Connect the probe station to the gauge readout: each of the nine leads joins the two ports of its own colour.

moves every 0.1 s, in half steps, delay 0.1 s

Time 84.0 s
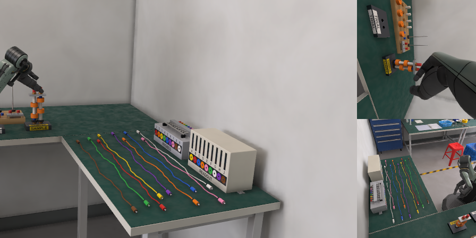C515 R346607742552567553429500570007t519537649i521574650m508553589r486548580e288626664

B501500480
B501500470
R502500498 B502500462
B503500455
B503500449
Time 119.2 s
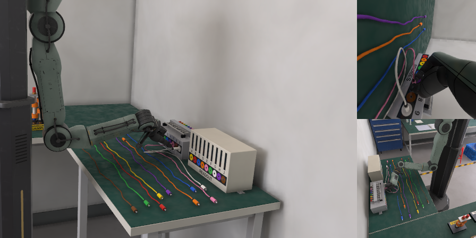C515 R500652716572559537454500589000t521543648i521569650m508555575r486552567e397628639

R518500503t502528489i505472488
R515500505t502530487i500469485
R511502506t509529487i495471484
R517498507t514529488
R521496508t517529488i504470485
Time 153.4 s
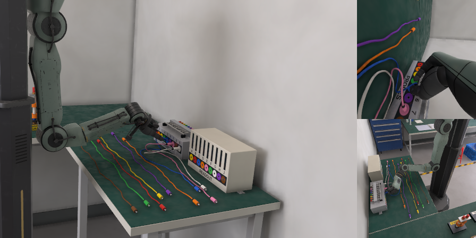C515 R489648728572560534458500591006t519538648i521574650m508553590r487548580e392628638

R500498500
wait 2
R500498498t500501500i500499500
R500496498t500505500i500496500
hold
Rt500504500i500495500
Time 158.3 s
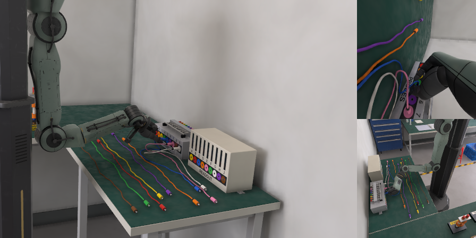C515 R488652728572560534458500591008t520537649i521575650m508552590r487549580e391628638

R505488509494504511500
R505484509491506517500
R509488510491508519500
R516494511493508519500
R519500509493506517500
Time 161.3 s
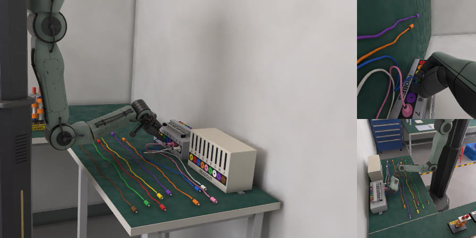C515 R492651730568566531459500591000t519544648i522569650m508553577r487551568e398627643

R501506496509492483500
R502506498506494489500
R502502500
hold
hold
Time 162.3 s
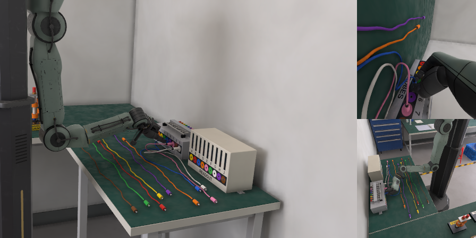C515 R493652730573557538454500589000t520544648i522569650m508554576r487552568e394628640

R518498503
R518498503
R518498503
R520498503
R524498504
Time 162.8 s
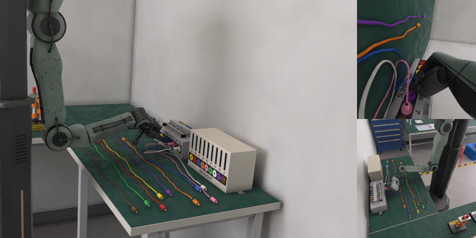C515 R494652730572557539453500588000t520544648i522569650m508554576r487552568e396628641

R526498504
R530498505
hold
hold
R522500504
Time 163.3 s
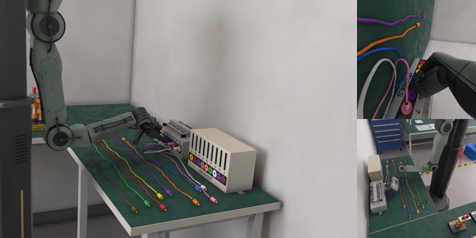C515 R495652730572557539453500588000t521545648i522570650m508554576r487552568e397627641

R516500503
R510500502
R504502501
R500502500
R496502499
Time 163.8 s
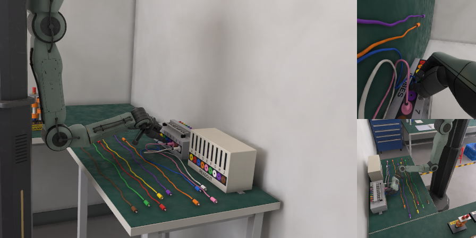C515 R494652730573557538453500589000t521545648i521570650m508554576r487552568e396628641

R496502499
R496502499
R494500499
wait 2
R496500497t502516494i503483494
R496496499t500501500i500499500
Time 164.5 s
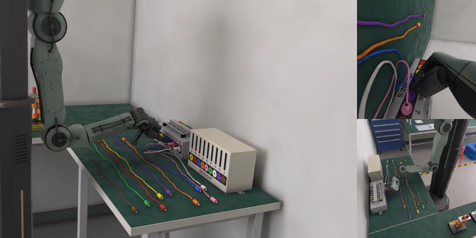C515 R494652730573556538454500589000t520545648i521570650m508554576r487552568e395628640

R492492497t500499500i500501500
R489488494
R479478490t500500499i500500499
R468468486500498500500t500499500i500501500
R453468492500484500500t500495500i499504500m500499503r500499503
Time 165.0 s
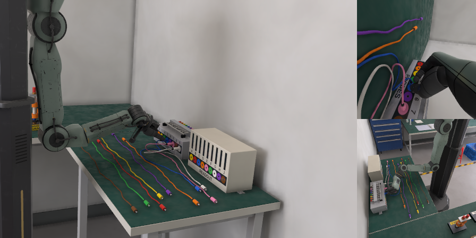C515 R490648729573556538454500589000t520543648i521571650m508554576r487552568e393628639

R443472502502470500500t500495501m500498505r500499506
R443484515502458500500t500496501m500499509r500499506
R445496527502448500500m500501506r500499507
R446500531504442501500t500499500m500500503r500499505
R448500534504442503500m499500503r500498505
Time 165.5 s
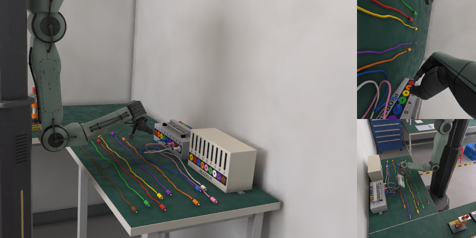C515 R474643733555555562426499567007t520538649i521575650m508553585r487550576e393628639

R448500534502442502500m499500503
R447500536502442502500
R447500536504442503500m500500503
R449502536501444504500
R456506533501450504500
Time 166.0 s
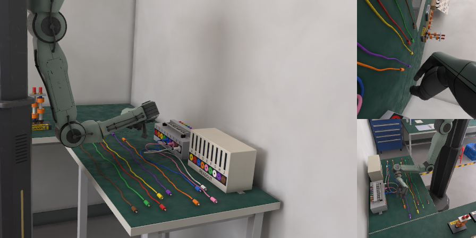C515 R458643743515554583402497519007t520537648i521575650m508553589r487548580e407626647

R460512530502456502500
R470528521500466502500
R479540515500478502500
R488538508500488500500
R495530503
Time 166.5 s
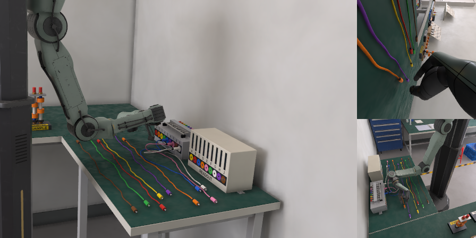C515 R448650749487553584401495487007t520537648i521575650m508552590r487548580e417622657

R500516500
hold
hold
hold
R500516500t500499500i500501500
R500530502
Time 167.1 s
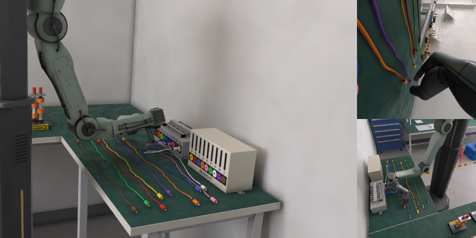C515 R448653749486553584401496487007t520537648i521575650m508552590r487548580e417621657

R500532502
R500526500
R498520500
R500514500
R500508500
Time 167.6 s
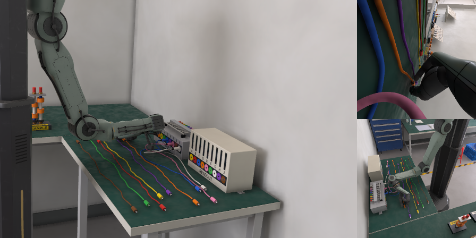C515 R448661750486553584401496487009t519536649i521576650m508553590r487548580e417621658

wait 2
Rt501503500i500496500
Rt502504500i501495500
Ri501494500
Rt501504500i501493499
Rt501504500i501493499
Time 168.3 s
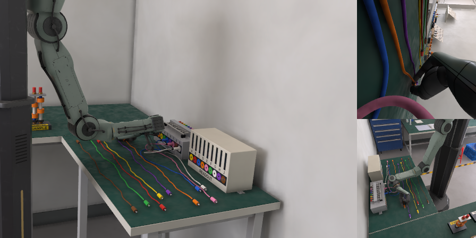C515 R448661749486553584401496486005t518539648i521575651m508553590r487548580e417621658

Rt501504500
Rt501502499i501493498
Rt501508497i502487496m500500497r500501498
Rt502513496i503481494m500499496r500500496
Rt502514496i503480493
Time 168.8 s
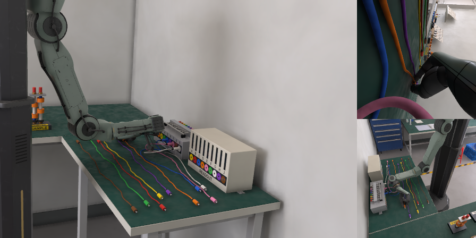C515 R448661749486553584401495486000t519543648i521573651m508553589r487548579e417621658

R502494500m500500496r500500497
R504476501m500500496r500500497
R510454504500502498500t501511497i503485495m500500496r500500497
R521442508499502494500t500506498i501490497m500500496r500500497
R542436513498504487500t500505499i501492498m500500496r500501497
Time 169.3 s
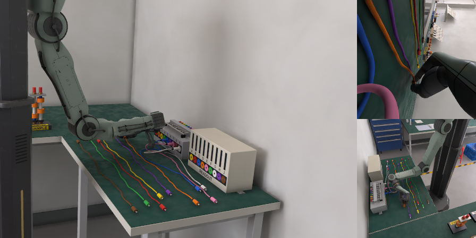C515 R449656750487553584401496487000t520544648i521570650m508552583r487548573e417621658

R565434521497508479500m500500496r500501497
R581436526498510477500r500501497
R583442526498510477500m500501498r500501498
R577452525498510477500
R569468526497508481500t500507497i501492497m500501498r500502499
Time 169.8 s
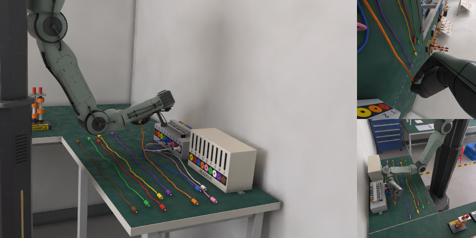C515 R467639755503556583401513494000t519543649i521570651m508553577r487550569e427616664

R559486522496506485500t501509497i502490497m500501499
R548498518498506489500t500507498i501492498
R533510512499504494500t501509498i502490497
R517516505t500507498i501492497r500500499
R506516501t500506498
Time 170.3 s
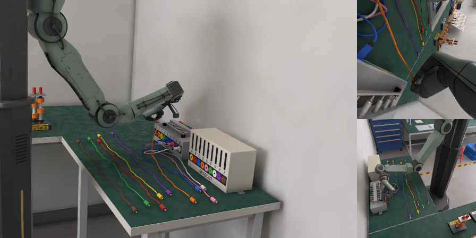C515 R483636761514557581403525499000t519543648i521570651m508554576r487552568e435610669

R502508500
Rt501506498i501493498
hold
hold
R500506500t500504499i501494498m500500501r500500501
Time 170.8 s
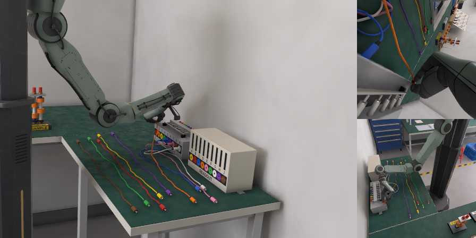C515 R484638761514557581403526499000t519543648i521570650m508554576r487552567e435610669

R502512500t500502500i501495499m500499502r500499502
R504512501i501496499m500499503r500499504
R504510499m500499504r500499504
R502510498r500499503
R502510500m500500502
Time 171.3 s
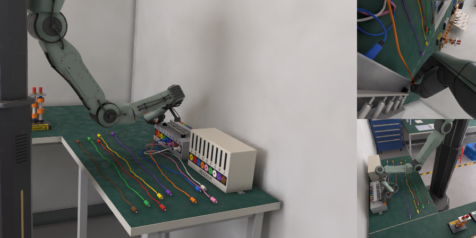C515 R484640761514557581403526499000t518542649i522570650m508553579r487551571e436610669

R502508500
hold
Rt503505499i500497499m500500501r500500501
hold
Rt504508498i500495499m500500501
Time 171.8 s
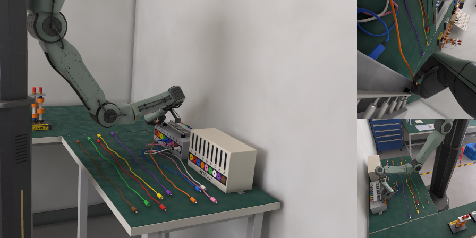C515 R485641761514557581403526499001t517541649i522569650m508553581r487550572e436610669

R496496501t505518494i502486495
R492488499t507529489i505475490m500500499r500500499
R483482495500502500500t505530488i505472488m500500497r500501497
R473478489500506500500t504522492i504480492m500500496
R467486480501518504500t503514495i502486495r500501497
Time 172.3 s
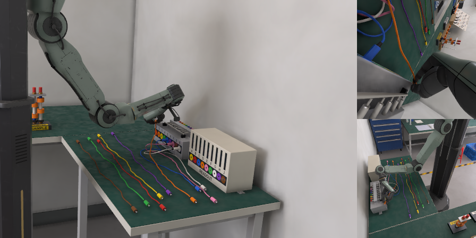C515 R483639760515557581403526500000t519544648i521569650m508553581r487550572e434611669

R466496476501532508500t504514495m500500497r500501497
R466506472502544511500t505517494i502482493m500501497
R468510472504552513500t505516494i503484494
R478514476506556513500t504518494i503483494
R489518482508556512500t504521492i503480492
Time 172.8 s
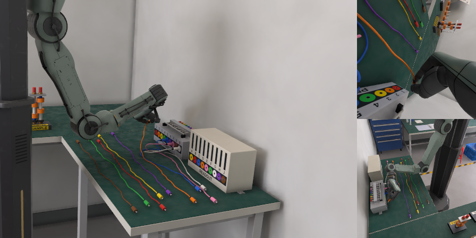C515 R475638753536558573407518532000t519543648i522569650m508554576r487552568e417621657

R494520485509556510500t505524491i504477490
R496520485509556510500t505527489i505474488
R498520487509552508500t506530487i506471487
R503522492509546506500t506531486i505470486
R512530500508536503500
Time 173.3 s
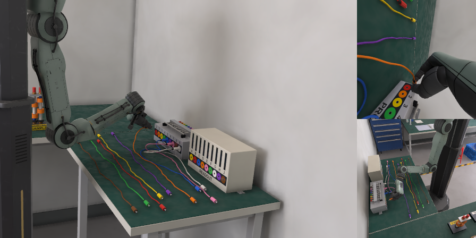C515 R474643748563559550435506576000t519544648i522568650m508554576r487552568e398627645

R521538506506526503500
R523536508504516501500
R517528507502508500500
R507516505500504500500
R502504502t506524491i505476490
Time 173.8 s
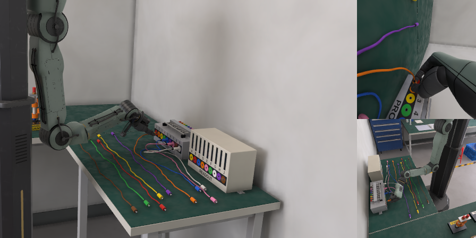C515 R479651749571559538454500589000t519544648i522569650m508554575r487552568e394628642

R500500500t505517495i503483494m500501499r499501499
Rt505513496i498486495
Rt507510497i492484494
Rt508512496i498484494m500499501r500499500
hold
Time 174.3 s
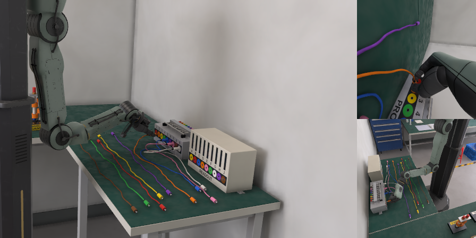C515 R479652749572559537454500589000t519544648i523570651m508555575r486553567e395628643

Rt504515495i502486495
hold
hold
R504500503
R507500505
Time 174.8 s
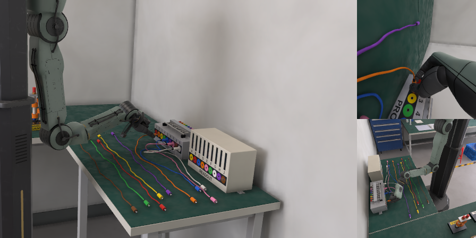C515 R479652749572559537454500589000t523543648i521569651m508554576r486552567e395628643

R509500506t500515495
R508500503
R506498503
R506498503
R508498503t500517494i503484494
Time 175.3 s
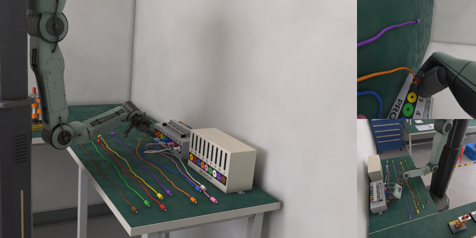C515 R481652750572559537454500589000t522543648i521569651m508554576r486552567e396627644

R510500504t500520493i504480493
R513500506t500523491i504477491
R515498507t500526489i504474488
R517498505t499529488i504470487
R521498506t499531486i506467484
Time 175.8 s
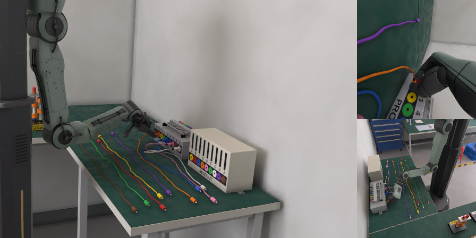C515 R482652750571560537454500589000t524544648i522569650m508554576r486552567e397627645

R523498506
R525498508t499530487i505466483
R527498509t498529487
R525498508
R527498507
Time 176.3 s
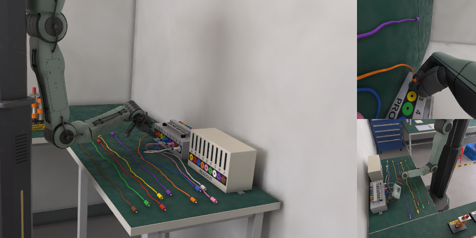C515 R483652751571560537454500589000t528546647i522570651m508554576r486552567e398627646

R529498507
hold
hold
R508502503
R500502500
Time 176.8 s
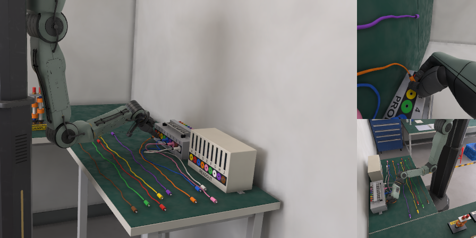C515 R485652751571560537453500588000t529546647i522570650m508554576r486552567e399627647

R492502499
R488502498
R488502500t497526489i506468486
Rt496519493i504475490m500501499r500501500
R498500500t496512496i503483494r500501499
